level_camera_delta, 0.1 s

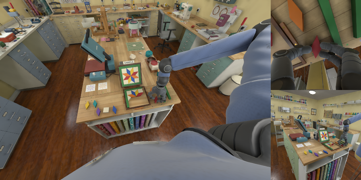R 182 700 426, 0 100 0, 96 0 -30, 22, tips 0 -24 160, 15 21 161, -15 21 161. Base. Head -12 52. Camera 713, 0 80 61, 100 0 0

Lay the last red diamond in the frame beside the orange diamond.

R500500500500500500496t500501498i500497498m500498499 B500500500
